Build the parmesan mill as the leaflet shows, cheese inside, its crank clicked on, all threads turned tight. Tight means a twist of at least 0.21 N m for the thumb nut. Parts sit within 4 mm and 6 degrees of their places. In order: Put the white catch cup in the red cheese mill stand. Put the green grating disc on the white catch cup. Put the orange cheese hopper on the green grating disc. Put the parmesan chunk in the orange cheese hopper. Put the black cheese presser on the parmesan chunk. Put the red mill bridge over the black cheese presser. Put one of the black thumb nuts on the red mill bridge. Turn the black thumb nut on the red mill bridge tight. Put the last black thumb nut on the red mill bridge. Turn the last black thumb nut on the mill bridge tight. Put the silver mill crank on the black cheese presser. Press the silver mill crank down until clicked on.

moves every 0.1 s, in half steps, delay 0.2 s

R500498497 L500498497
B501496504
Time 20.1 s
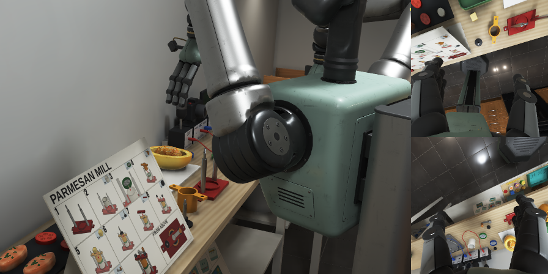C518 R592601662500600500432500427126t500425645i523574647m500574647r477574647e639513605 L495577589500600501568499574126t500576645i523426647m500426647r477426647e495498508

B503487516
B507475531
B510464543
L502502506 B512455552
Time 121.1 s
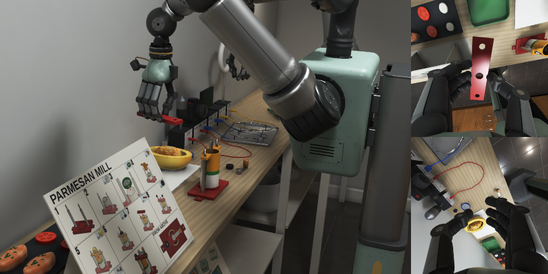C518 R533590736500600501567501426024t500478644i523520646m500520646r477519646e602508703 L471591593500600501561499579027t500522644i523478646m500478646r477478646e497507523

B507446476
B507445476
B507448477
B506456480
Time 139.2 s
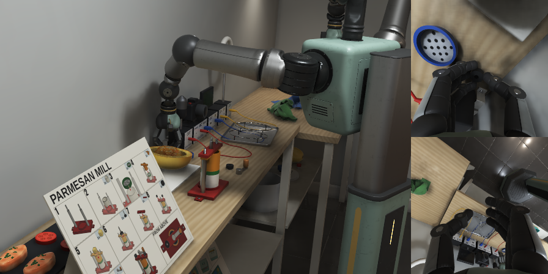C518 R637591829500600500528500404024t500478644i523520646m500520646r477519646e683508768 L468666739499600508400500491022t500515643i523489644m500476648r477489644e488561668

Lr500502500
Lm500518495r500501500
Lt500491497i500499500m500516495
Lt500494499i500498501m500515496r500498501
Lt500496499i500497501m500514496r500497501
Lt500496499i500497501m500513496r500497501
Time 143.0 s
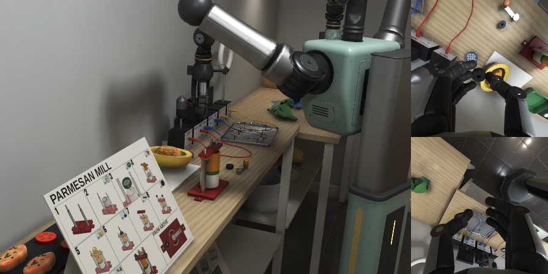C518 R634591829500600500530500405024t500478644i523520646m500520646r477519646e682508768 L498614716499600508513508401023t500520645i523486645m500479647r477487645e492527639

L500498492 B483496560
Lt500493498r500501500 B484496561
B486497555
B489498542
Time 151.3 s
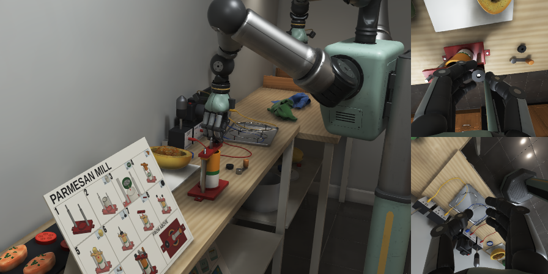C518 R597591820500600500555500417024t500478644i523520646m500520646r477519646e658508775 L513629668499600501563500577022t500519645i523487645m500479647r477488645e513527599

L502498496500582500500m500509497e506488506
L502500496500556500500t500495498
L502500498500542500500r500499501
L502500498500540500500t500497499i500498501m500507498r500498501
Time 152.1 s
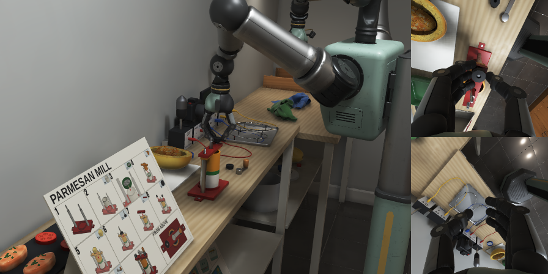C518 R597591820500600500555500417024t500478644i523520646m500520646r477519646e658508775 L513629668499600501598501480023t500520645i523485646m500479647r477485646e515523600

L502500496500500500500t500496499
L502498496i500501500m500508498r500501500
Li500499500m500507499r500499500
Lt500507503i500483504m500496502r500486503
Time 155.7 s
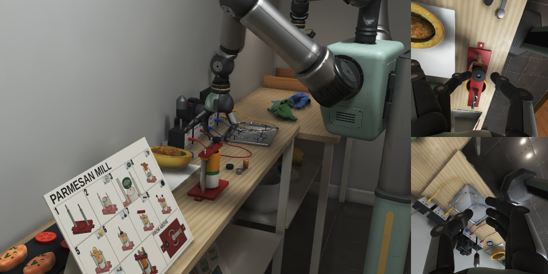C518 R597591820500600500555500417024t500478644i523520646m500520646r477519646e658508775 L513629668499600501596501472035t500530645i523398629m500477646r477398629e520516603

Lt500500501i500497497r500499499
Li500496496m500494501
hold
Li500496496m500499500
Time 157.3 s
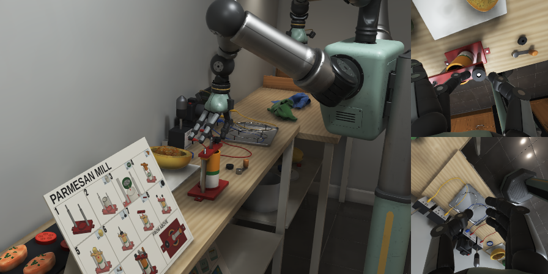C518 R597591820500600500555500417024t500478644i523520646m500520646r477519646e658508775 L513629668499600501559500581033t500526645i523399631m500476647r477397629e512529598

L502498498500384500500e498502504
L500498498500384500500e500496506
L500498498502384500500
L502500498502386500500e494512500
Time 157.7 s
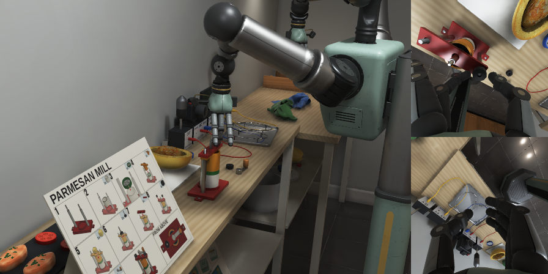C518 R597591820500600500555500417024t500478644i523520646m500520646r477519646e658508775 L513629668499600501476499597033t500526645i523399631m500476647r477397629e511531598

L502500498502386500500
L500498498502384500500e496508502
L500500496502384498500
L502500498502384498500
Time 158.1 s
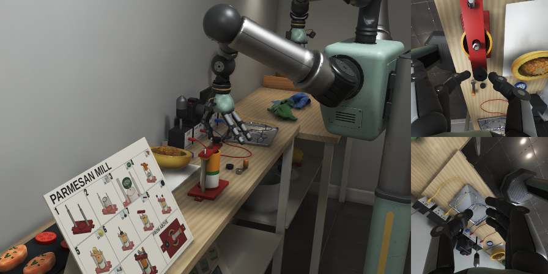C518 R597591820500600500555500417024t500478644i523520646m500520646r477519646e658508775 L513629668498600501410498543033t500526645i523399631m500476647r477397629e510533598

L502498498500384500500e498500506
L502498498500386500500e507482510
L502498498502384500500
L502498498502382500500e498504500
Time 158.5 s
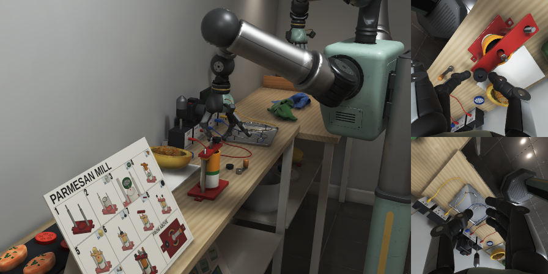C518 R597591820500600500555500417024t500478644i523520646m500520646r477519646e658508775 L513629668499600501409499458033t500526645i523399631m500476647r477397629e510534597

L502500498502384500500
L500500498502386500500e496508502
L500500496502386500500e504492504
L502498496502384500500e504490504
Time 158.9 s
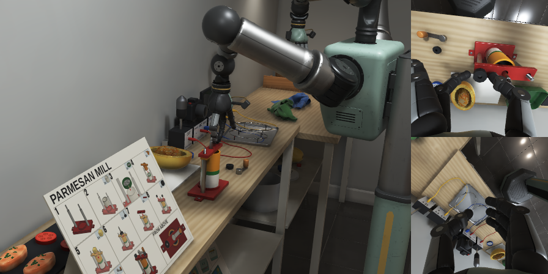C518 R597591820500600500555500417024t500478644i523520646m500520646r477519646e658508775 L513629668499600501476500403033t500526645i523399631m500476647r477397629e510534598

L502496498502382500500
L502500498502384498500e496510500
L502500498502420498500
L500498498500468500500
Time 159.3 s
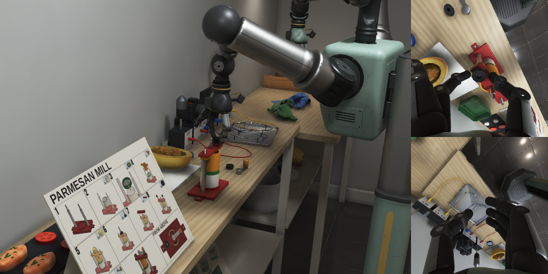C518 R597591820500600500555500417024t500478644i523520646m500520646r477519646e658508775 L513629668499600501560501420033t500526645i523399631m500476647r477397629e510534597

hold
L502498498500500500500
Lt500499500i500498498m500501500
L502500498500502500500t500496500m500505500
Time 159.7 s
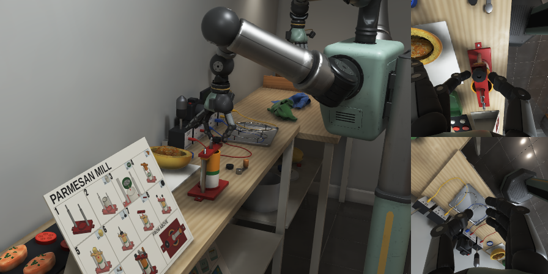C518 R597591820500600500555500417024t500478644i523520646m500520646r477519646e658508775 L513629668499600501584501446033t500526645i523399631m500476647r477397629e510534597

L502500498500506500500t500495500m500505500
L500500498500516500500t500495500m500505500
L500498498500526500500t500498499i500498498m500504498
L502498498500554500500t500495498i500500499m500510496r500504503
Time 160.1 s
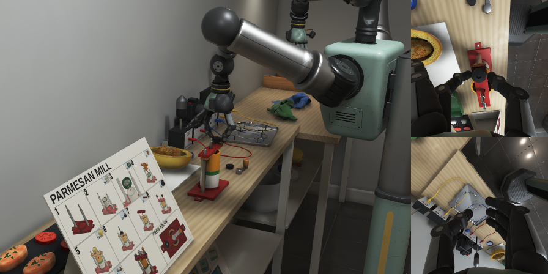C518 R597591820500600500555500417024t500478644i523520646m500520646r477519646e658508775 L513629668500600501583501444027t500523645i523400631m500478647r477397629e510534598

L502500498500586502500t500490496i500503503m500516493r500506505e504490504
L502500496500604502500t500489496i500505504m500517494r500506505
L500498496500608500500t500488496i500506504m500517494r500506505
L500498498498610500500i500506504r500506505e502490506
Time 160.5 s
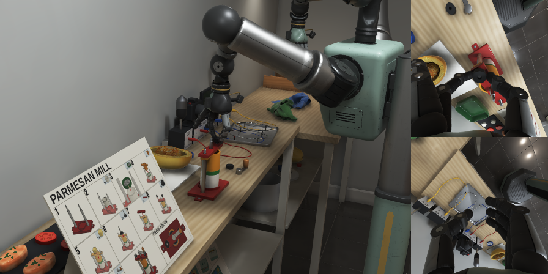C518 R597591820500600500555500417024t500478644i523520646m500520646r477519646e658508775 L513629668499600501545501411022t500521644i523403634m500481645r477402632e510533598

L500498498498610500500i500507504r500507505
L500498498500610500500i500507504r500507504e506484506
L500498500500610500500i500507504r500507504
L500498500500610502500i500507504r500507504
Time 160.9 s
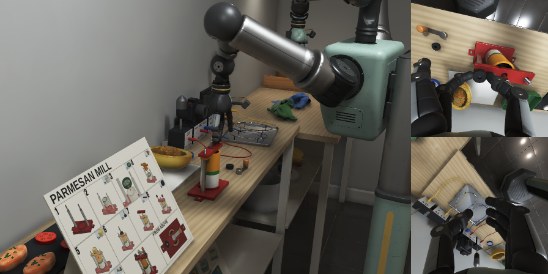C518 R597591820500600500555500417024t500478644i523520646m500520646r477519646e658508775 L513629668499600500465500406022t500521644i523411639m500482645r477409638e511531598

L500498500500610502500i500507504r500507504e506488508
L500498500498610500500
L500498502498610500500r500505502
L502498502500610500500e506488506
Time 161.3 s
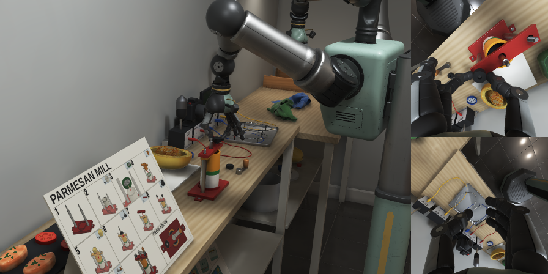C518 R597591820500600500555500417024t500478644i523520646m500520646r477519646e658508775 L513629667499600501407499464022t500521644i523419644m500482645r477417643e512528599

L502498502500610500500r500503501e502498502
L502498502500608500500
L504498502500608500500
L504498502500610500500
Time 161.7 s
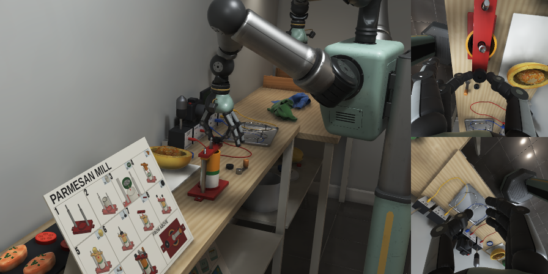C518 R597591820500600500555500417024t500478644i523520646m500520646r477519646e658509775 L513629667499600500411499545022t500521644i523421645m500482645r477422645e513527599

L504498502500610500500
L506498502500610500500e494510500
L506498502500612500500
L506498500500610500500
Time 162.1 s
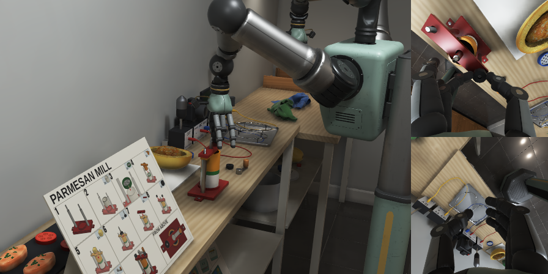C518 R597591820500600500555500417024t500478644i523520646m500520646r477519646e658509775 L512629668499600501473499596022t500521644i523421645m500482646r477422645e514526599

L506498500500610500500
L506498500500610500500
L506498498500610500500e494508500
L506498498500612500500
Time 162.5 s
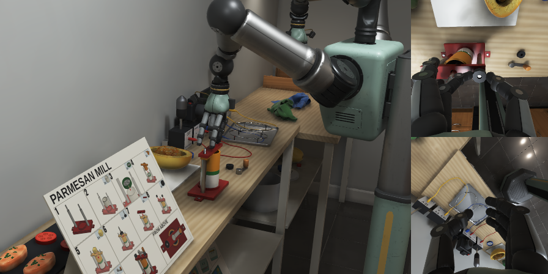C518 R597591820500600500555500417024t500478644i523520646m500520646r477519646e658509775 L512629668499600501553500585022t500521644i523421645m500481646r477422645e513527599

L506498496500610500500
L504498496498588500500
L504498496498560500500
L504498496500542500500
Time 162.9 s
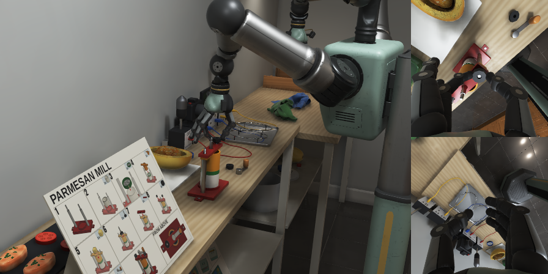C518 R597591820500600500555500417024t500478644i523520646m500520646r477519646e659508775 L513629668499600501598501519022t500521644i523421645m500481646r477422645e513527599

L504498496500538500500e504492504
L504500496500540500500e517472513
L504500496500536500500e540434530
L502498496500520500500e536442528
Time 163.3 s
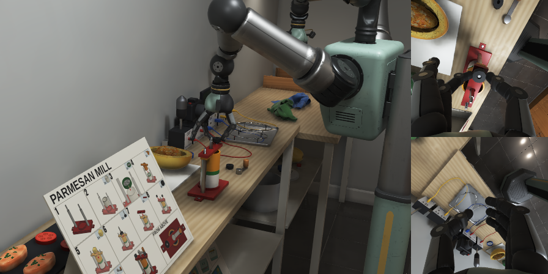C518 R597591820500600500555500417024t500478644i523520646m500520646r477519646e659508775 L513629668499600501599501485022t500520644i523421645m500481646r477422645e514526599

hold
L502498494
hold
Lt500492497m500512496
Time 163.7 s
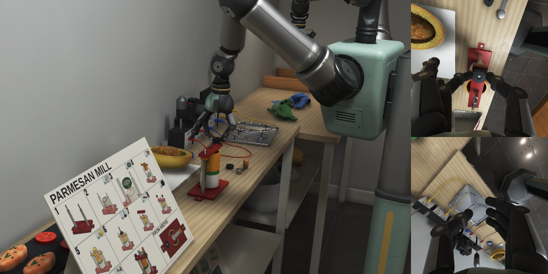C518 R597591820500600500555500417024t500478644i523520646m500520646r477519646e658508775 L513629668499600501596501472022t500520644i523421645m500481646r477422645e519517603

L502498496500498500500t500498499m500504499
L502498496500490500500t500501500m500499500e490516497
L502498496500468500500e473540485
L500500496500444500500t500501500e471546483
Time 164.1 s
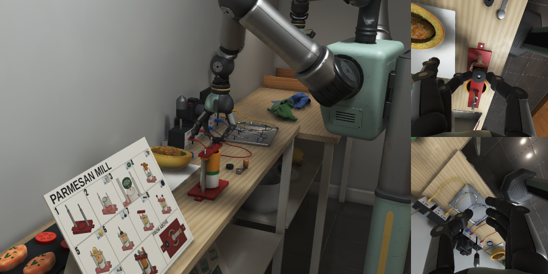C518 R597591820500600500555500417024t500478644i523520646m500520646r477519646e658508775 L513629668499600501596501473024t500521644i523421645m500480646r477422645e519517603

L500500496500416500500t500502500m500500499e471548485
L502498498502394500500t500503500m500499500
L502498498502386500500m500498500
L502500498502384500500
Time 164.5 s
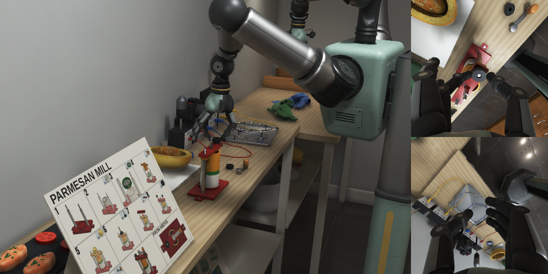C518 R597591820500600500555500417024t500478644i523520646m500520646r477519646e658509775 L513629668499600501597501524027t500522644i523421645m500478646r477422645e514526599

L502500500502382500500t500501500i500493496r500493497e494510500
L502500498502384500500t500501500i500486492m500499500r500487493
L502498498502384500500t500501500i500483489r500486492
L502498498502384498500i500487491r500487491e496506502
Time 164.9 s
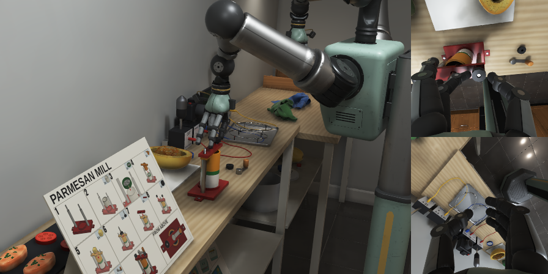C518 R597591820500600500555500417024t500478644i523520646m500520646r477519646e658508775 L513629668499600501543499590030t500524644i523418643m500477646r477418643e512530598

L500498498500386498500t500501500i500489492r500488491e500496506
L500500498500384500500i500493494r500491493
L502500498502382500500e496508502
L502498498502382500500i500498498r500496497
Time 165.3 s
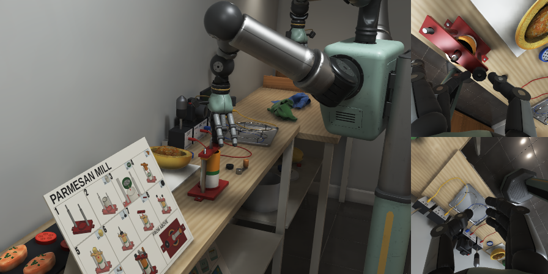C518 R597591820500600500555500417024t500478644i523520646m500520646r477519646e658508775 L513629668499600501458499591032t500525644i523401632m500476646r477402633e511531598

L500498498502384500500
L500500498502384500500i500499499e496510502
L502500496500384500500
L502498498500386500500
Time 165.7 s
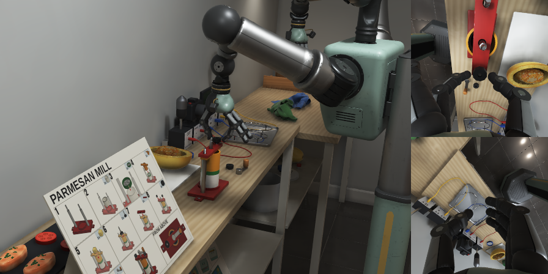C518 R597591820500600500555500417024t500478644i523520646m500520646r477519646e658508775 L513629668498600501403498523032t500526644i523398629m500476646r477397629e510533598

L502498498502386500500e502494504
L502498498502384500500e506486504
L502498498502384500500
L502500498502382498500e496510500
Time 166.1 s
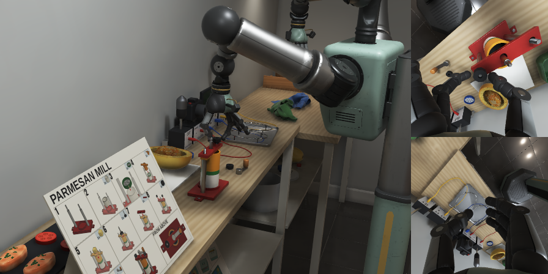C518 R597591820500600500555500417024t500478644i523520646m500520646r477519646e658508775 L513629668498600500420499441032t500526644i523398629m500476646r477397629e510534598

L500500498502384498500
L500498498502384500500e498502500
L502498496500386500500e504486504
L502498496500386500500
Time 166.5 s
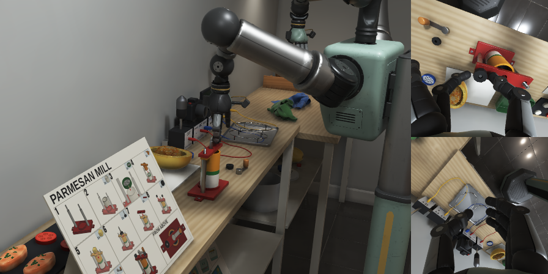C518 R597591820500600500555500417024t500478644i523520646m500520646r477519646e658509775 L513629668499600501496501400032t500526644i523398629m500476646r477397629e510535598

L502498498502386500500e498506500
L502500498502394500500
L500500498502438500500
hold
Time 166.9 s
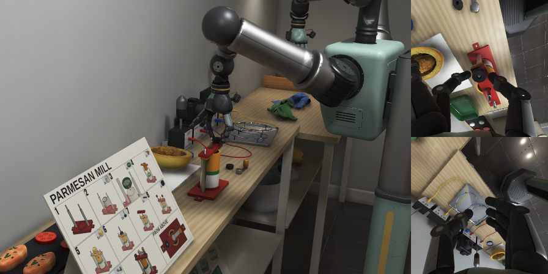C518 R597591820500600500555500417024t500478644i523520646m500520646r477519646e658508775 L513629668499600501573501432032t500526644i523398629m500476646r477397629e510534598

hold
hold
L502498498500504500500t500497500m500503500
L502498498500508500500t500496500m500504500
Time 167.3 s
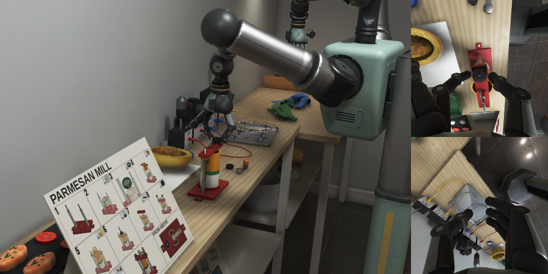C518 R597591820500600500555500417024t500478644i523520646m500520646r477519646e658508775 L513629668499600501585501447032t500526644i523398629m500476646r477397629e509535597

L502498498500518500500m500504500
L502498496500532500500t500496500m500504500
L502500496500564502500t500499500i500500501m500503499r500501501e504490506
L502500498498594502500t500495499i500502502m500510497r500503503
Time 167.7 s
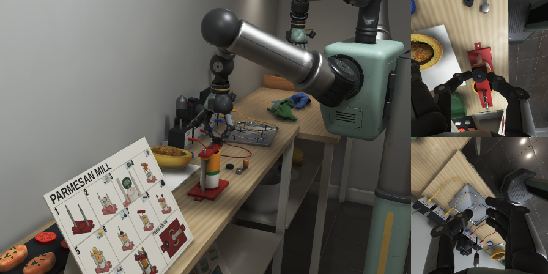C518 R597591820500600500555500417024t500478644i523520646m500520646r477519646e658508775 L513629668500600501578501438026t500522644i523398629m500479647r477397629e509535597

L502498498498606500500t500491497i500506505m500517494r500506505
L502500498498608500500t500489496i500506505m500519493r500507506e504490504
L502500496500610500500t500488496i500506505m500519493r500507505
L502498496500610500500i500506505r500506505e506486504
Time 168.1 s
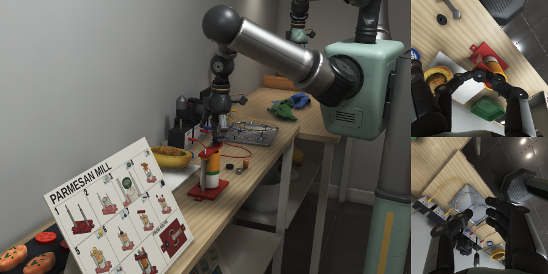C518 R597591820500600500555500417024t500478644i523520646m500520646r477519646e658508775 L513629668499600500520501402023t500521644i523401632m500481646r477401632e510533598

L500498498498608500500t500488496i500507505r500507505
L500498498498610500500i500507504r500507504
L502498498500610500500i500507504e504492502
L502498498500608500500i500507504r500505503
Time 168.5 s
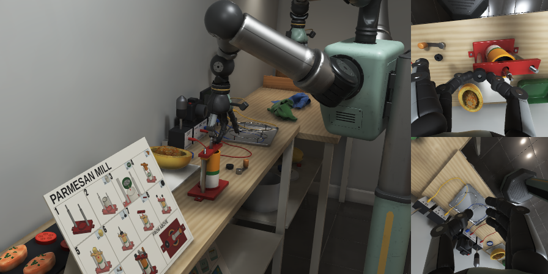C518 R597591820500600500555500417024t500478644i523520646m500520646r477519646e658508775 L513629668499600500440500420022t500521644i523408638m500481646r477409638e511530599

L502498498498610502500i500507504r500507504e506486508
L502498498498608502500i500507504
L502498500500610500500i500506503r500504502e506488506
L502500500500610500500e496504500
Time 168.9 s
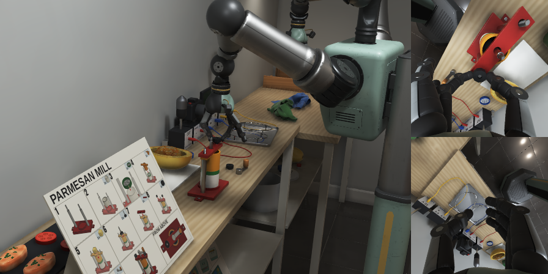C518 R597591820500600500555500417024t500478644i523520646m500520646r477519646e658508775 L513629668498600501400498490022t500521644i523417642m500482646r477417643e513528599

L502498500500610500500i500503501r500502501
L502498500498608500500
L502498500498608502500
L504498500500610500500
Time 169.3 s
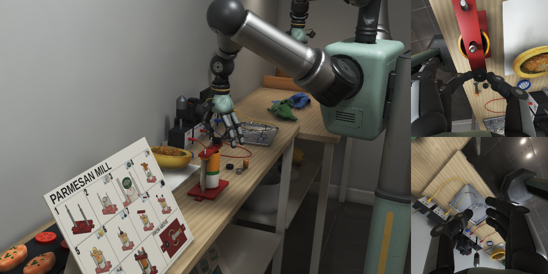C518 R597591820500600500555500417024t500478644i523520646m500520646r477519646e658508775 L513629668499600501426498567022t500521644i523422645m500482646r477420644e513528599

L504498500500610500500e496512496
L504500498500612500500
L504498498500610500500
L504498498500608500500
